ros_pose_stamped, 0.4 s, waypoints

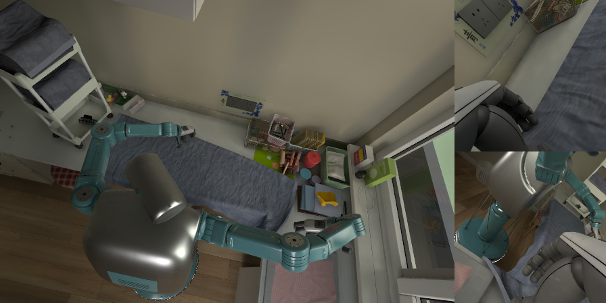R 210 -634 949, -9 1 -100, 9 100 0, 32, tips 15 23 125, 21 70 126, 4 70 125. L 629 -1 778, 5 -4 -100, -82 57 -7, 31, tips 15 -24 124, 21 -69 125, 4 -70 125. Camera -25 -189 1928, 48 -4 -88, 19 -97 15
right_pose: {position: {x: 0.2102, y: -0.6339, z: 0.9488}, orientation: {x: -0.044, y: -0.998, z: -0.003, w: 0.044}}
right_gripper: {position: 0.0320}
right_thumb: {thumb_x: 0.0150, thumb_y: 0.0233, thumb_z: 0.1245}
right_index: {index_x: 0.0209, index_y: 0.0703, index_z: 0.1256}
right_middle: {middle_x: 0.0040, middle_y: 0.0704, middle_z: 0.1253}
left_pose: {position: {x: 0.6293, y: -0.0011, z: 0.7781}, orientation: {x: -0.464, y: 0.885, z: -0.030, w: 0.015}}
left_gripper: {position: 0.0311}
left_thumb: {thumb_x: 0.0154, thumb_y: -0.0236, thumb_z: 0.1239}
left_index: {index_x: 0.0205, index_y: -0.0690, index_z: 0.1252}
left_middle: {middle_x: 0.0041, middle_y: -0.0705, middle_z: 0.1248}

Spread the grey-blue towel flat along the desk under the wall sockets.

right_pose: {position: {x: 0.2109, y: -0.6335, z: 0.9495}, orientation: {x: -0.039, y: -0.998, z: -0.002, w: 0.046}}
right_gripper: {position: 0.0323}
right_thumb: {thumb_x: 0.0149, thumb_y: 0.0235, thumb_z: 0.1245}
right_index: {index_x: 0.0210, index_y: 0.0711, index_z: 0.1256}
right_middle: {middle_x: 0.0041, middle_y: 0.0699, middle_z: 0.1252}
left_pose: {position: {x: 0.6292, y: -0.0008, z: 0.7744}, orientation: {x: -0.466, y: 0.884, z: -0.031, w: 0.016}}
left_gripper: {position: 0.0312}
left_thumb: {thumb_x: 0.0153, thumb_y: -0.0230, thumb_z: 0.1241}
left_index: {index_x: 0.0205, index_y: -0.0689, index_z: 0.1252}
left_middle: {middle_x: 0.0040, middle_y: -0.0703, middle_z: 0.1248}
